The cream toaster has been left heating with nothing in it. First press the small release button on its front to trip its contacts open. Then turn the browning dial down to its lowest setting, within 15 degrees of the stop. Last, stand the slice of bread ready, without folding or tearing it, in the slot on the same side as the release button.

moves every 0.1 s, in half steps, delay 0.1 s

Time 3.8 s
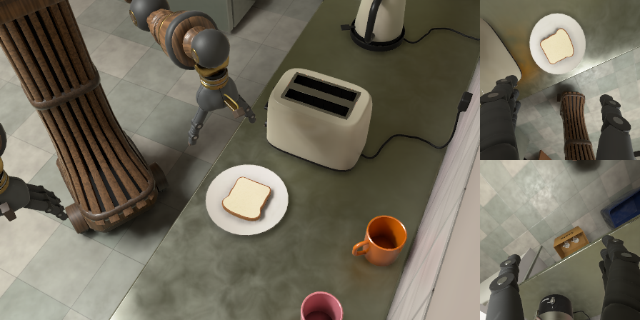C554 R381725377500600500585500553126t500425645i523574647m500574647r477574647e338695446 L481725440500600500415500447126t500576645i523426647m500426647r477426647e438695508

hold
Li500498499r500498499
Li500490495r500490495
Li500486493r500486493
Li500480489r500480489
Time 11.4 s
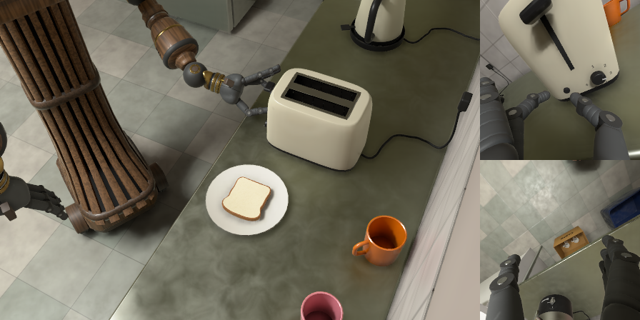C554 R381725377500600500585500553126t500425645i523574647m500574647r477574647e338695446 L510775502592518464461560430031t500525645i523400631m500476647r477400631e412734590

L464512435520514491500
L487510443515510495500
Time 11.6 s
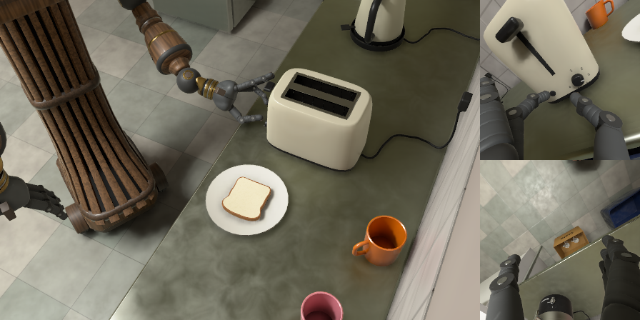C554 R381725377500600500585500553126t500425645i523574647m500574647r477574647e338695446 L505777495591517461461566436031t500526645i523400631m500476647r477400631e408735585

L508506458508506498500
L519502476
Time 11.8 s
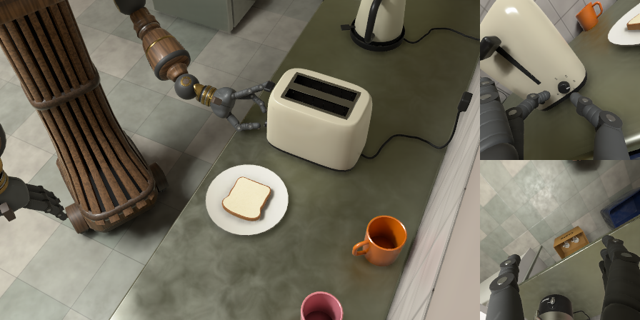C554 R381725377500600500585500553126t500425645i523574647m500574647r477574647e338695446 L504778489590517459460570441031t500526645i523400631m500476647r477400631e407736580

L520500486499502502500
L513498494
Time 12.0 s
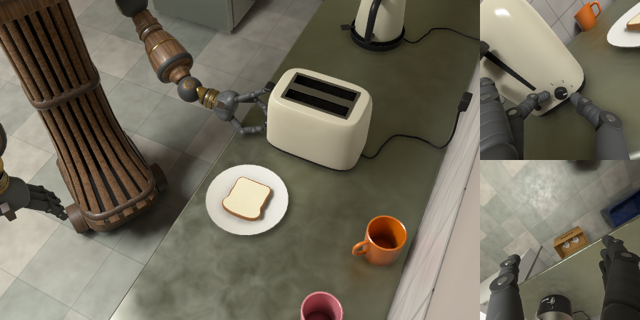C554 R381725377500600500585500553126t500425645i523574647m500574647r477574647e338695446 L506778487589517459459570441031t500526645i523400631m500476647r477400631e409736577

hold
hold
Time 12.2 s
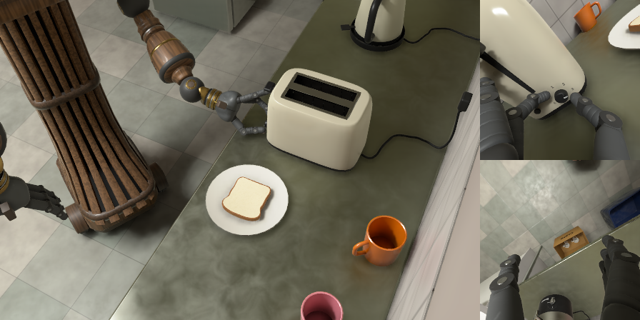C554 R381725377500600500585500553126t500425645i523574647m500574647r477574647e338695446 L507778487589518458459570441031t500526645i523400631m500477646r477400631e410736577

hold
hold
hold
